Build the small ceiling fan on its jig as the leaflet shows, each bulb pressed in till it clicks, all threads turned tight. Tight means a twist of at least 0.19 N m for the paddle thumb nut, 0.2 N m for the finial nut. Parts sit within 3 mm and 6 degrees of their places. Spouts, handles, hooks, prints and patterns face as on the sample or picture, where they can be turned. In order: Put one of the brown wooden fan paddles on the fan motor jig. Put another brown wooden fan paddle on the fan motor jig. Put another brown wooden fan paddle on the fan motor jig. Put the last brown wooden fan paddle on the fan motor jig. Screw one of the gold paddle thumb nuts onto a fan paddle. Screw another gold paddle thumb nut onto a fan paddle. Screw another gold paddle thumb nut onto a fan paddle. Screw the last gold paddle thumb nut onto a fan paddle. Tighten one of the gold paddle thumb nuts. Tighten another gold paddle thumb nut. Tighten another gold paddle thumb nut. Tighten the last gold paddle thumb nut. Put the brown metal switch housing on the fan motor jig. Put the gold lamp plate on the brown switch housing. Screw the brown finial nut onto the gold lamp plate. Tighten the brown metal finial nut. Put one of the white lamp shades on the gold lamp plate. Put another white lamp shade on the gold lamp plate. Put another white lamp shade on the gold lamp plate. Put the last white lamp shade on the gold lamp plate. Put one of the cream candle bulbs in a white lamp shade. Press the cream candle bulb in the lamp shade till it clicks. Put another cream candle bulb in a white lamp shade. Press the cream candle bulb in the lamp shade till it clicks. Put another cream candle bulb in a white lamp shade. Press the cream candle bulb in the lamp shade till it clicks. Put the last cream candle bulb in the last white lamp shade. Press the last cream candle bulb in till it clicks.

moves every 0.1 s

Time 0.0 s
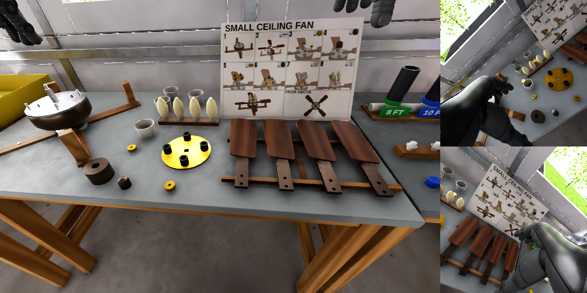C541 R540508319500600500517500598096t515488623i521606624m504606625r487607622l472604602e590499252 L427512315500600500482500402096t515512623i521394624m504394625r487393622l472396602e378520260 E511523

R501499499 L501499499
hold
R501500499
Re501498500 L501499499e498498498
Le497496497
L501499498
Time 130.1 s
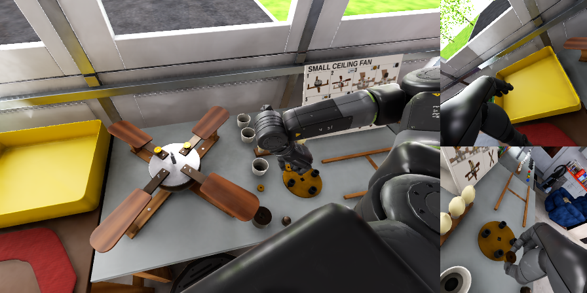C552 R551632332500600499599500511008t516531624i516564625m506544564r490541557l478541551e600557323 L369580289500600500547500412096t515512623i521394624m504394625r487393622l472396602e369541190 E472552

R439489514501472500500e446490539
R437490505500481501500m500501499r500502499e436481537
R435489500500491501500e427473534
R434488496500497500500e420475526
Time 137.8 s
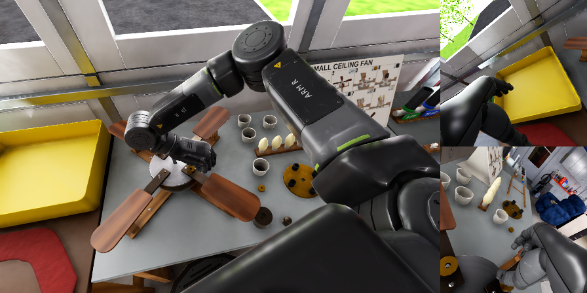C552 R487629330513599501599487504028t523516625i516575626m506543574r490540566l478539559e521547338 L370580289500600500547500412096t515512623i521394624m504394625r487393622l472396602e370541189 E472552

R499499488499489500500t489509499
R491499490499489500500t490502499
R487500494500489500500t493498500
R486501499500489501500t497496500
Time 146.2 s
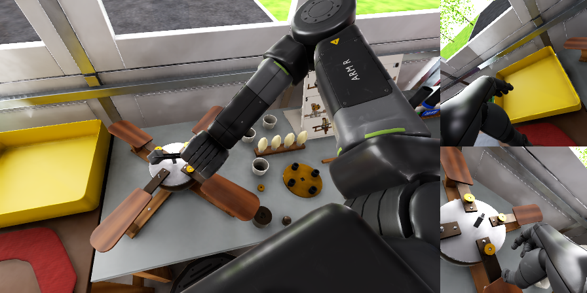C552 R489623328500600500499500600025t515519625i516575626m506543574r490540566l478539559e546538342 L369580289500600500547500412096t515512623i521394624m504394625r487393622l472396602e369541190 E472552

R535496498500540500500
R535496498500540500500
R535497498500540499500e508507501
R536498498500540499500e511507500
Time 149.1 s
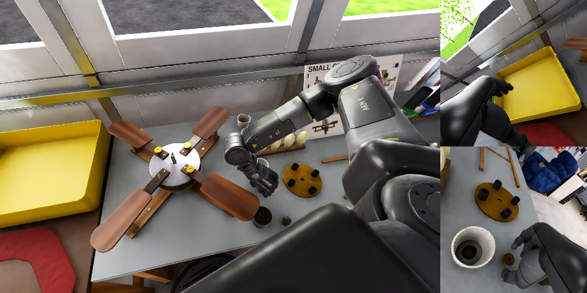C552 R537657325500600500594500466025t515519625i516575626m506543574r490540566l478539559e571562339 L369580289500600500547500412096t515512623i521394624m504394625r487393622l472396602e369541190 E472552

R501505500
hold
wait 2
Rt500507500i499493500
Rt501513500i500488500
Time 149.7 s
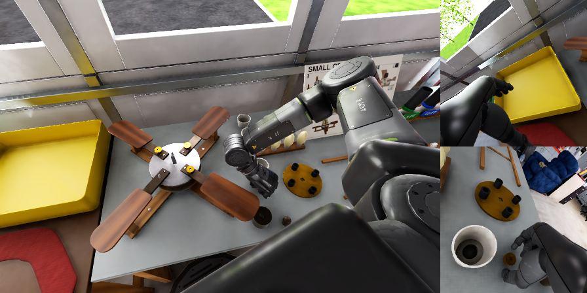C552 R537658325500600500594500466024t515520625i515573626m506543574r490540566l478539559e571563339 L369580289500600500547500412096t515512623i521394624m504394625r487393622l472396602e369541190 E472552

Rt501507499i501493499
Rt500502499i500496499
Rt500503500i500497500
Rt500507499i500492499
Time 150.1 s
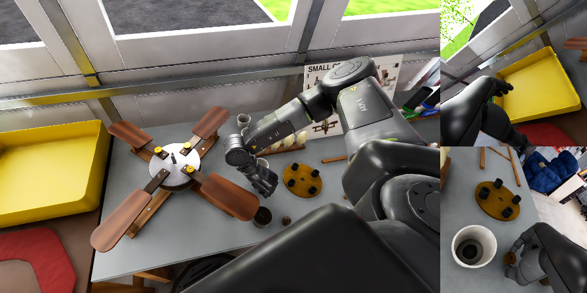C552 R537657325500600500594500466012t515527624i515565625m506543574r490540566l478539559e571563339 L369580289500600500547500412096t515512623i521394624m504394625r487393622l472396602e369541190 E472552

Rt501515496i502485495m500500497r500500497l501500498
Rt502521493i503479492
R501493500m500500497r500500497l501501497
R501480500t502521493m500500497r500500497
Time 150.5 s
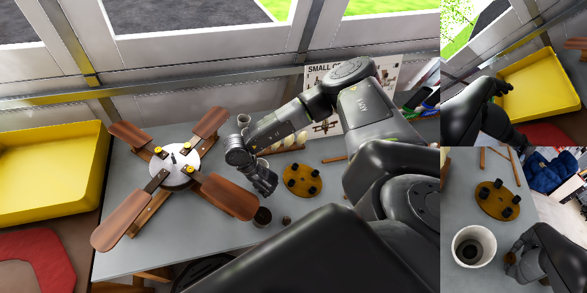C552 R537657325500600500594500466008t515530624i515562625m507543571r490540563l479539557e571563339 L369580289500600500547500412096t515512623i521394624m504394625r487393622l472396602e369541190 E472552

R500463500i503480493m500500497r500500497l501500498
R499448500m500500497r500500497l500500498
R496441500500497500500
R490442500500492500500t501520493m500500497r500501497l500500498e503471500
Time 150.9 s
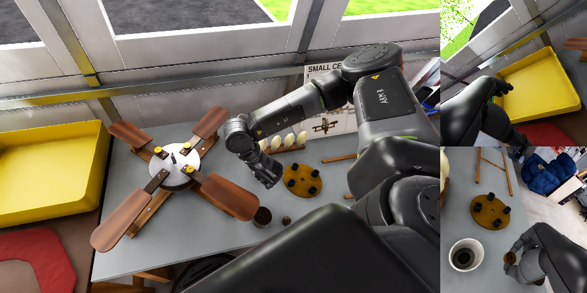C552 R536639325500600500595500467008t516530624i515563625m507544568r490540560l479540554e577554337 L369580289500600500547500412096t515512623i521394624m504394625r487393622l472396602e369541190 E472552

R483451499500483500500e488475504
R477463499500473499500m500500497l500501498e476479508 Le500499500
R473474499500466499500i504479492m500500497r499501498e467484509
R471482500500462500500e464486508 Le500502499
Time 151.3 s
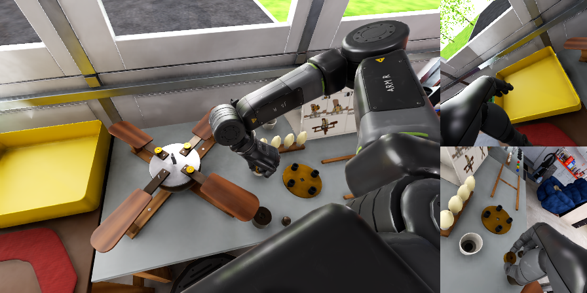C552 R528623325500600500600500499008t515530624i515563625m507544564r490541557l479541552e569545340 L369580289500600500547500412096t515512623i521394624m504394625r487393622l472396602e369541190 E472552

R469486499500461500500
R467488499500461500500m500501499r500502499l500501499e461482505
R467495499500461500500e461480503
R467496499500461500500e466482501
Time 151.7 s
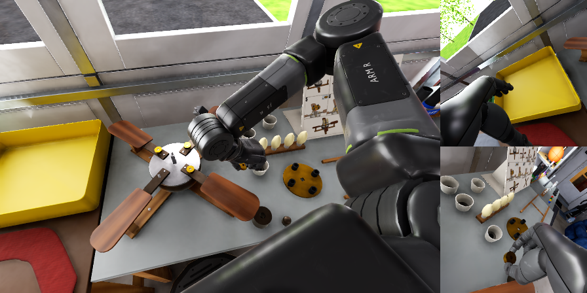C552 R515619325500600500587500550008t515531624i516563625m507544563r490543556l478542551e555539342 L369580289500600500547500412096t515512623i521394624m504394625r487393622l472396602e369541190 E472552

R467498499500461500500e472488500
R467499499500461500500e476492499
R467499499500461501500e481490498
R468500499500461501500e489496499
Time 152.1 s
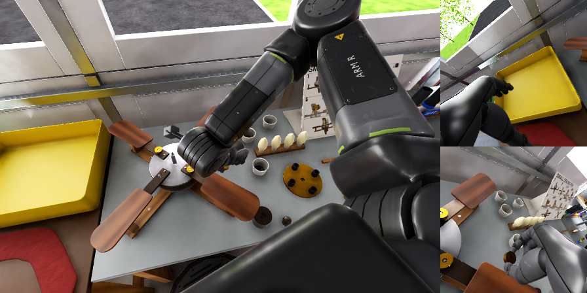C552 R502619324500600500550500587008t515531624i516563625m507545562r490543556l478542551e545535342 L369580289500600500547500412096t515512623i521394624m504394625r487393622l472396602e369541190 E472552

R467500499500461500500e494500500
R468500499500461500500e497498499
R467499499500461500500
R467499499500461501500
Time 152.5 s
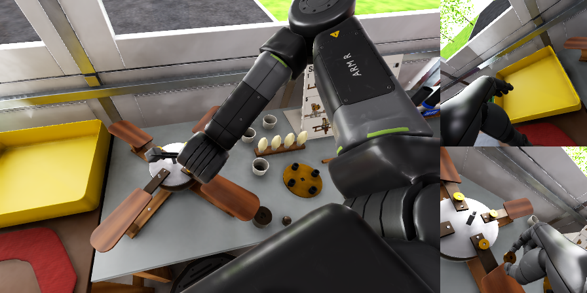C552 R489619324501600500498500600008t515531624i516563625m507545562r490543556l478542551e543533341 L369580289500600500547500412096t515512623i521394624m504394625r487393622l472396602e369541190 E472552

R467500500500461501500
R467500500500461501500t503520493
R467499500500461501500
R467500500500461501500
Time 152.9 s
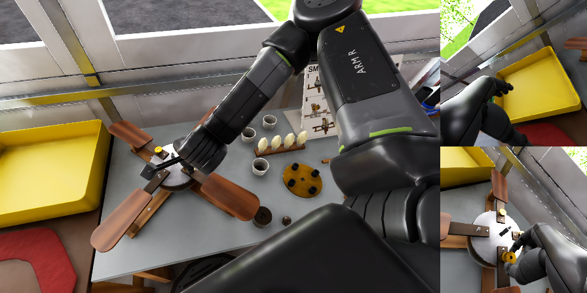C552 R475619324500600500448500585008t515531624i516563625m507545562r490543556l478542551e544531341 L369580289500600500547500412096t515512623i521394624m504394625r487393622l472396602e369541190 E472552

R468500500499461500500e509504501
R467501500499461500500e506508502
R466503500499466501500
R464505500500472501500
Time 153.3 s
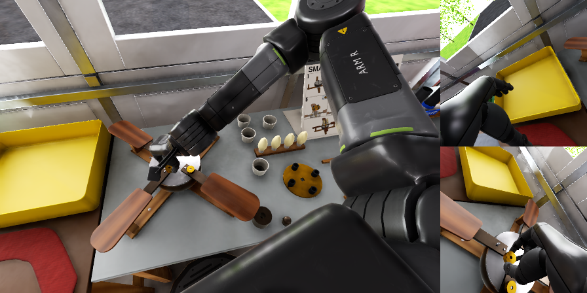C552 R462620323501600500413501548008t516531624i516563625m507545562r490543556l478542551e545532341 L369580289500600500547500412096t515512623i521394624m504394625r487393622l472396602e369541190 E472552

R470509499500482501500
R481514499500491501500
R492514499
R499508500
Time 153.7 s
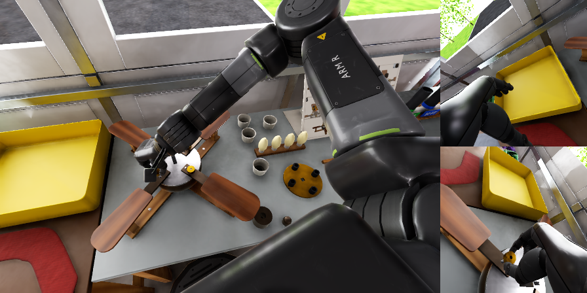C552 R453625323501600501405500533008t516531624i516563625m507545562r490543556l478542551e538535341 L369581289501600500547500412096t515512623i521394624m504394625r487393622l472396602e370541190 E472552

hold
hold
hold
hold
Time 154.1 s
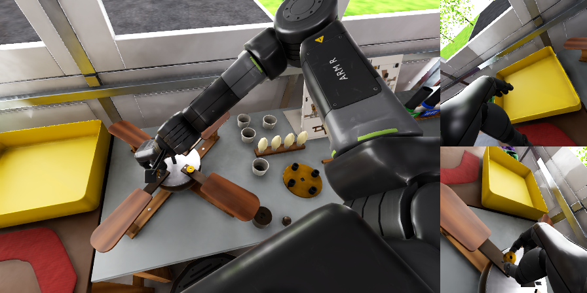C552 R452626323500600501406500533008t516531624i516563625m507545562r490543556l478542551e538535341 L369580289500600500547500412096t515512623i521394624m504394625r487393622l472396602e369541190 E472552

R502500499
R503501500501500501500e505509502
R503502500e507513503
R503502500e505512502
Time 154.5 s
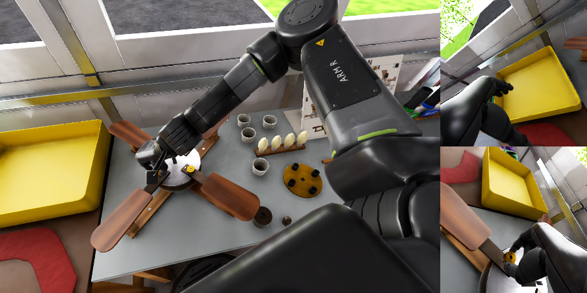C552 R453627323499600501406499533008t516531624i516563625m507545562r490543556l478542551e539538342 L369581289500600500547500412096t515512623i521394624m504394625r487393622l472396602e370541190 E472552

R502502500e502507501
R501502499e501505501
R501502499
R501502500
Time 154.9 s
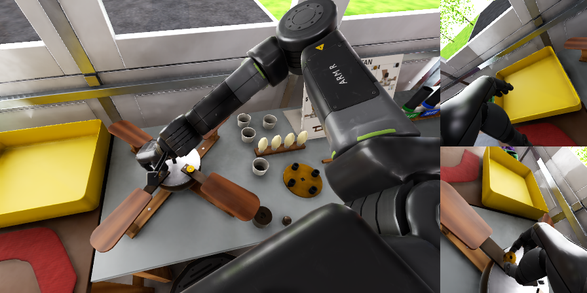C552 R453628323499600501406499533008t516531624i516563625m507545562r490543556l478542551e540540342 L369580289500600500547500412096t515512623i521394624m504394625r487393622l472396602e370541190 E472552

R501503500
R501502500
R501502499
R501502499
